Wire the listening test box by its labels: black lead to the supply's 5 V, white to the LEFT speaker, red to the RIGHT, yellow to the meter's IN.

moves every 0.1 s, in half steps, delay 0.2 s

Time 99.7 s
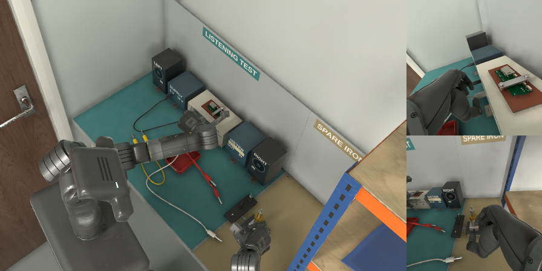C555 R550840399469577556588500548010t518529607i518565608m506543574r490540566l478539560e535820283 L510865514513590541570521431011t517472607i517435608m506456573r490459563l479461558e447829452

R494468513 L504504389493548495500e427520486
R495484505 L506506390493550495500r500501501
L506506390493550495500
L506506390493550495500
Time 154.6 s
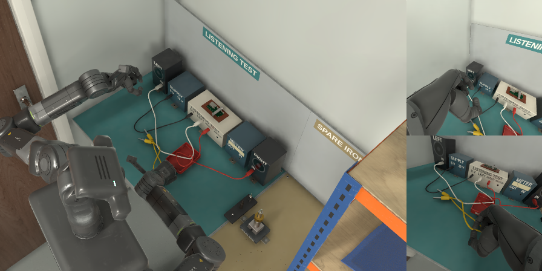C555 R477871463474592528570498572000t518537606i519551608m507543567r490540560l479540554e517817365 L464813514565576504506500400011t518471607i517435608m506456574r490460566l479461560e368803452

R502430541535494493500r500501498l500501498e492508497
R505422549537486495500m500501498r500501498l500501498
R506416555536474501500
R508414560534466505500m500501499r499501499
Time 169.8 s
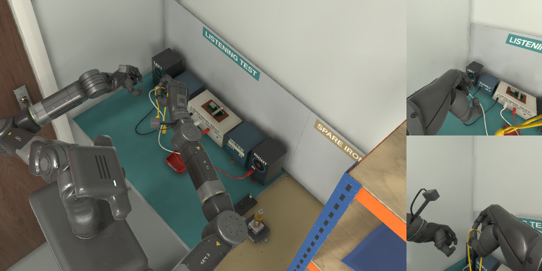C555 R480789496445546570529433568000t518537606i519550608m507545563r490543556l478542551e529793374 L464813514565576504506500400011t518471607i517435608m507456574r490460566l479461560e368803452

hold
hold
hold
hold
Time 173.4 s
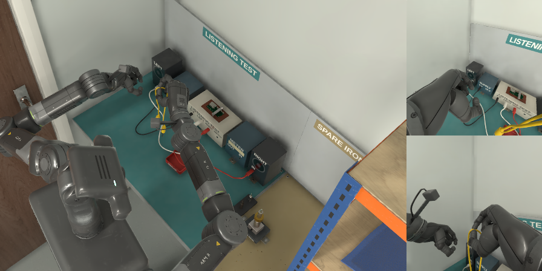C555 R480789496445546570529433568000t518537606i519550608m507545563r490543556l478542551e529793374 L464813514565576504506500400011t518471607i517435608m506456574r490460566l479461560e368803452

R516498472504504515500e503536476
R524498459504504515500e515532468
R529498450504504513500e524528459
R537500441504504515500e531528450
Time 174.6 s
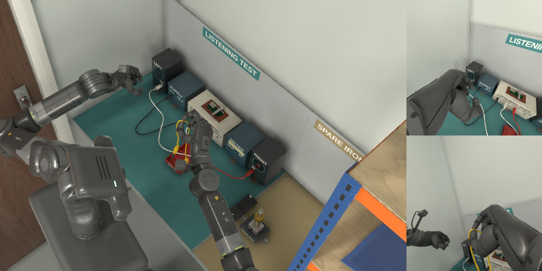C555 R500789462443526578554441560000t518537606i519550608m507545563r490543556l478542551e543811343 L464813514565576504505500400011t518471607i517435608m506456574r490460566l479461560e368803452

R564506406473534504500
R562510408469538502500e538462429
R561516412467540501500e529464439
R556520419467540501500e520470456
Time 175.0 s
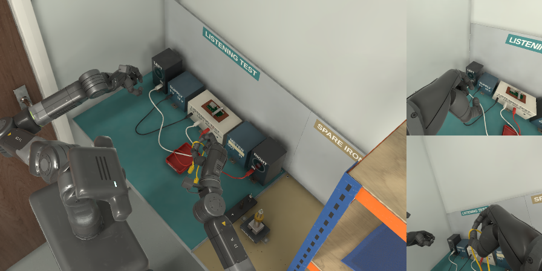C555 R514791442460537584569452554000t518537606i519550608m507545563r490543556l478542551e552808321 L464813514565576504505500400011t518471607i517435608m506456574r490460566l479461560e368803452

R550520430467540501500e516476476
R545524442468540499500e510484497
R537526451468540499500e506490517
R530532460467542501500e501498536
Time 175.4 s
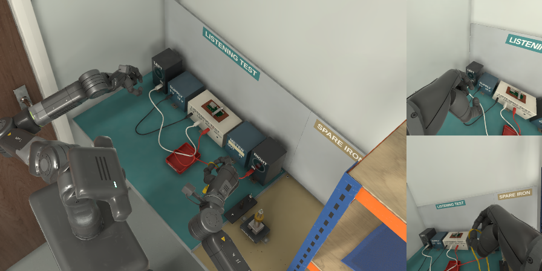C555 R524795429479552583581462544000t518537606i519550608m507545563r490543556l478542551e555804314 L464813514565576504506500400011t518471607i517435608m506456574r490460566l479461560e368803452

R523534469467542501500
R515536480467542501500
R510538487467538501500
R501540496478524501500
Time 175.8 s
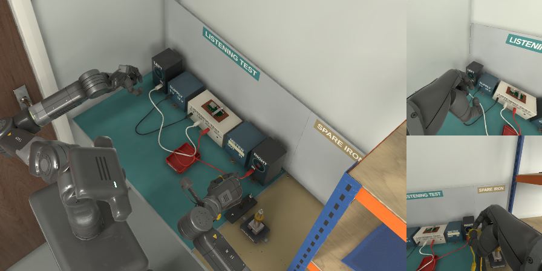C555 R530802421501568573592470527000t518537606i519550608m507545563r490543556l478542551e555803319 L464813514565576504506500400011t518471607i517435608m506456574r490460566l479461560e368803452

R492542501488508500500e489510523
R476544501487492504500
R464542499482480510500e504494503
R449540501474468514500e505488505
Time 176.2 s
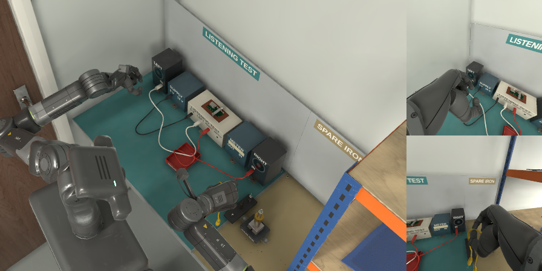C555 R529812420508578562595475520000t518537606i519550608m507545563r490543556l478542551e552806329 L464813514565576504506500400011t518471607i517435608m506456574r490460566l479461560e368803452

R441540502471464518500e505486509
R435540505469462520500
R434542511471466518500
R435540531478480513500
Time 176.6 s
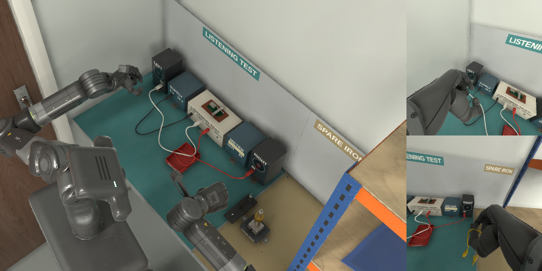C555 R519820419490587548591488540000t518537606i519550608m507545563r490543556l478542551e552804329 L464812514565576504506500400011t518471607i517435608m506456574r490460566l479461560e368802452

R438538550489496508500
R440536564495508503500e449522586
R444534567500514500500e446518583
R448536565e443516575
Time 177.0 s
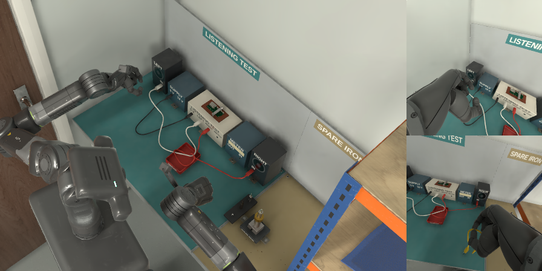C555 R506828426478591535586501551000t518537606i519550608m507545563r490543556l478542551e548807339 L464813514565576504506500400011t518471607i517435608m506456574r490460566l479461560e368802452

R451542562502506500500e445516559
R455550558500498500500e451516546
R458556555500490500500e458512536
R463564549498480500500e464518523
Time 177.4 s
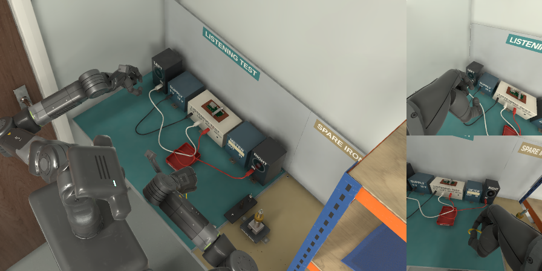C555 R494837441480591536589501546000t518537606i519550608m507545563r490543556l478542551e535811355 L464813514565576504506500400011t518471607i517435608m507456574r490460566l479461560e368802452

R465572546498474500500e468520512
R472578538498470500500
R477580531498472500500
R483582522500476500500e471534492
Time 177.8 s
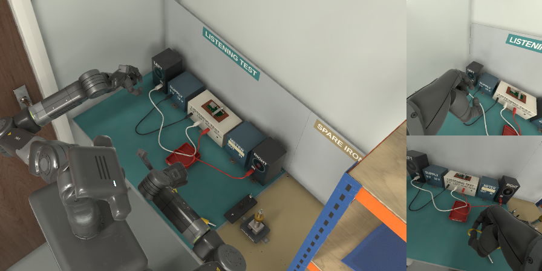C555 R487849449476592532582502557000t518537606i519550608m507545563r490543556l478542551e530813358 L464813514565576504506500400011t518471607i517435608m506456574r490460566l479461560e368803452

R486582514502480500500e468540485
R493576507504486501500e473538480
R498562502504490501500e475532480
R500546498504494501500e477528480
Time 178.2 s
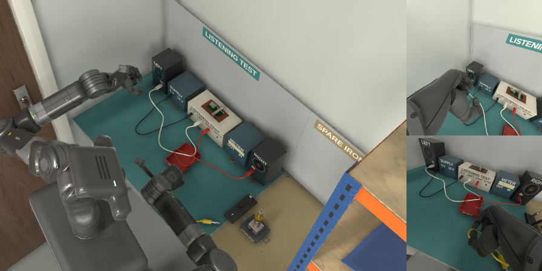C555 R483865453472592527572502569000t518537606i519550608m507545563r490543556l478542551e524819357 L464813514565576504506500400011t518471607i517435608m506456574r490460566l479461560e368803452

R501534496e478524485
hold
R502506498502500500500
hold
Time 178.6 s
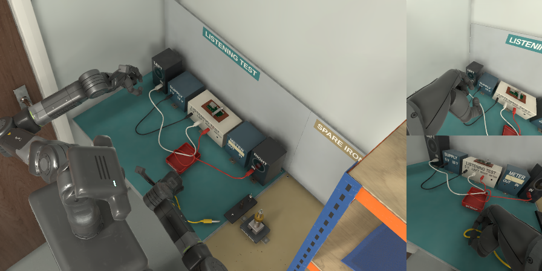C555 R483874453470591528570501572000t518537606i519550608m507545563r490543556l478542551e520825353 L464813514565576504506500400011t518471607i517435608m506456574r490460566l479461560e368803452

hold
hold
R502502498t500505498i501496497m500500501r500500501l500500501
R502504500t499494502i499509501m500498503r500498503l501498502
Rt498483504i497523503m500499506r500499505l500499504
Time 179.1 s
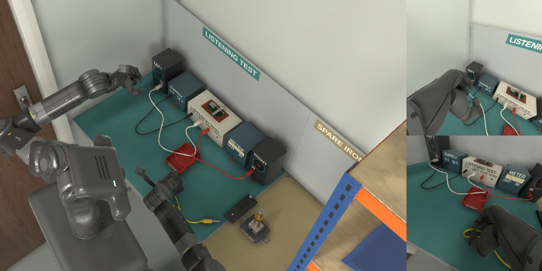C555 R483874454470591529570500572000t518537606i519550608m507545563r490543556l478542551e520825353 L464813514565576504506500400011t518471607i517435608m506456574r490460566l479461560e368803452

Rt498477504i496528503m500498508r500498505l501498505
R500498498i497521502m500499507
Rm500501506r500500502l500500502
Rt500497499r500500502l500500502
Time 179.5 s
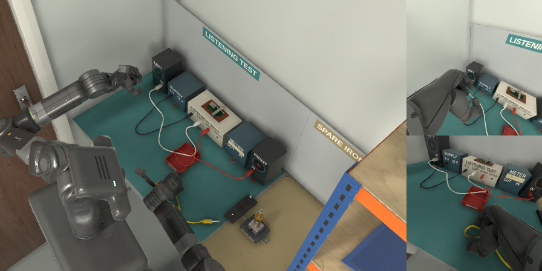C555 R483875454470591529570500572019t516523610i517570611m507543569r490542560l478540555e519825353 L464813514565576504506500400011t518471607i517435608m506456574r490460566l479461560e368803452

Rr500500502
Rr500500502
Rr500500502l501500502
hold
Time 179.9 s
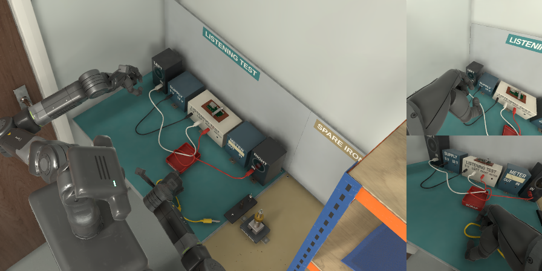C555 R483875454470591529570500572033t516514609i515580611m507544574r490541563l478539558e519825352 L464813514565576504506500400011t518471607i517435608m506456574r490460566l479461560e368803452

hold
R510482489t501505497i501495496r500499501 L511508481
R519462479500502500500t501511497i501489497 L522520463500502502500
R530444462502506500500t501512498i501489498 L533532442501504504500
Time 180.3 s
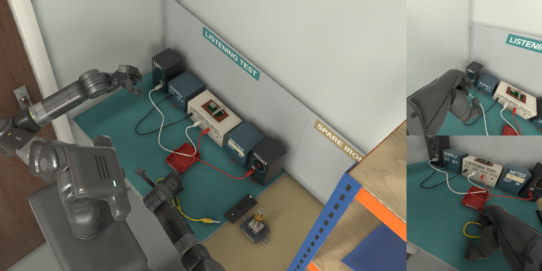C555 R483875453470591529570500572033t516514609i515580611m507544575r490541565l479539560e519825352 L464813514565576504506500400011t518471607i517435608m506456574r490460566l479461560e368803452

R534438444504510503500t501511500 L538540431501504506500
R535438426506514503500t501506500i501495500e542502445 L544546419501504506500
R534438416506518503500t500496500i501497499m500500499e539502437 L547550414499506506500
R539440411506520503500t500503497i502490496m500500497r500500498l500500498e536502432 L547552410499506504500
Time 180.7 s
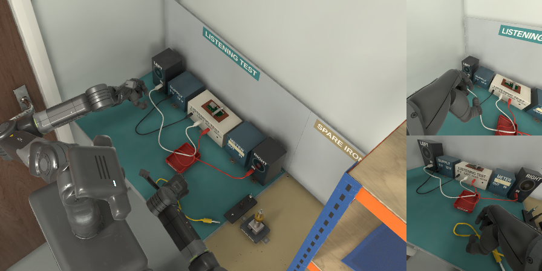C555 R488864445471590532573499568014t517527607i517569608m507544575r490540566l479539560e526825347 L470820503562578503504501400011t518471607i517435608m506456574r490460566l479461560e369805451

R545444411506520503500t500499500i500498500m499500500r501500500l500499500e533502428 L547552412499506506500
R555450415508522503500t500502500r500500501e533498424 L547554410499506506500
R566454421508522503500t500503499i500498500m500500501r500500501l501500500e533492422 L547552412499506506500
R577460426505522505500t500501500i499502500m500500501l500501500e534486420 L547554410499506506500
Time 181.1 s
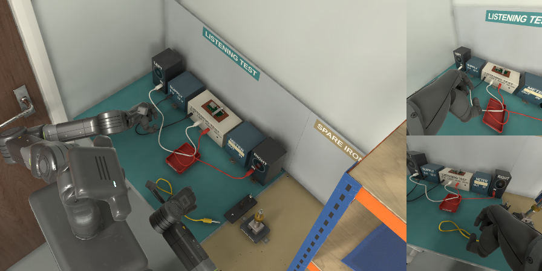C555 R496853429475588539581498558010t517528606i518562607m506544573r490540565l478539559e533825333 L479830485560580501500501400011t518471607i517435608m506456574r490460566l479461560e373810450

R587466432505520505500e534480418 L549554410499506506500
R592472438506520503500e532476418 L549554410501506506500
R595474441508520503500i500501501e528470415 L549554410501506506500
R595474443508520503500e524466417 L547552410499506506500
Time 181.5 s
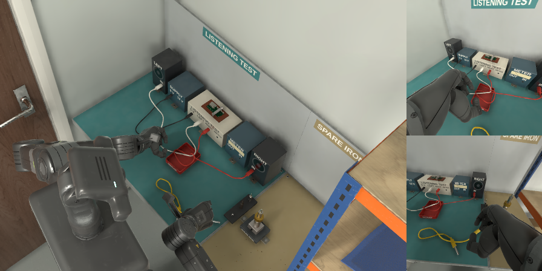C555 R511845415478586547589498546010t517529606i518565607m506544575r490540566l478539559e540823317 L487841468557582499496501400011t518471607i517435608m506456574r490460566l479461560e381820448

R595472443508520503500e522462416 L547554410499506506500
R594472447506520503500e519460422 L545554411499506506500
R598472451506520503500e516458430 L547554412499506506500
R602470462508522503500e513458439 L547554410499506506500
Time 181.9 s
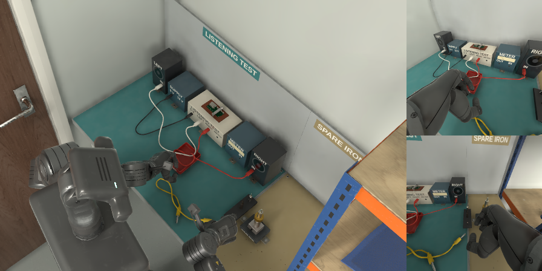C555 R532840403484583554595498531011t517529606i518565608m506544575r490540566l478539559e546814297 L497853448553585497492501400011t518471607i517435608m506456574r490460566l479461560e395835435

R605468471508522503500e513460453 L547552412499504506500
R606466483508522503500e512464469 L541546423499504504500
R604468493506522503500e514470484 L536540434499504504500
R594470503506520503500 L525532449
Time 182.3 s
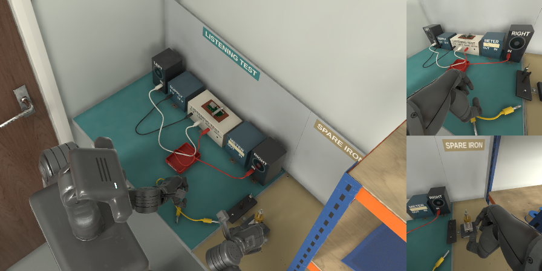C555 R553833396491580560598499517011t517529606i518565608m506544575r490540566l478539559e548807287 L506863431549587495489500401011t518471607i517435608m506456574r490460566l479461560e404841424

R579474509506516501500 L520524462500502502500
R561478513504512501500 L511514479500502502500
R545484512502508500500
R525490508502506500500
